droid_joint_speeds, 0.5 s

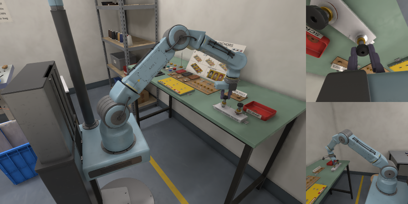R joints -12 46 -25 76 0 73 79, 668 -17 935, 0 0 -100, -91 42 0, 24. Torso joints 483. Base. Camera 24 -607 1386, 29 81 -52, 93 -36 -3

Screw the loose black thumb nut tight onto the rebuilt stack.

[-0.32, 0.11, -0.64, 0.12, 0.47, 0.14, 1.81, 0.75, 0.000, 0.000, 0.000, 0.000]
